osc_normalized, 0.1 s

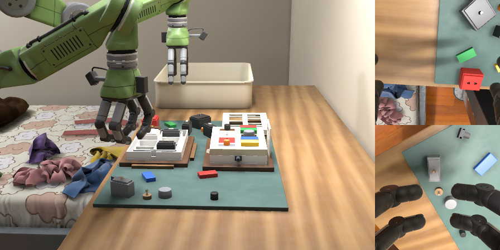R 398 -209 125, 0 0 -100, 45 89 0, 27, tips 18 -22 131, 18 22 130, -18 21 131, -18 -22 131. L 466 381 152, 0 0 -100, 0 -100 0, 126, tips 18 74 147, 18 -74 147, -18 -74 147, -18 74 147. Base. Camera 570 -1186 430, -5 96 -27, 100 5 -2

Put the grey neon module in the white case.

[-0.010, 0.000, 0.005, 0.000, -0.005, 0.000, 0.57, 0.000, 0.000, 0.000, 0.000, 0.000, 0.000, 0.000, 0.000, 0.000, 0.000, 0.000, 0.000, -0.011, 0.000, 0.005, 0.000, -0.005, 0.000, -1.00, 0.000, 0.000, 0.000, 0.000, 0.000, 0.000, 0.000, 0.000, 0.000, 0.000, 0.000, 0.000, -0.037, 0.000, 0.000]
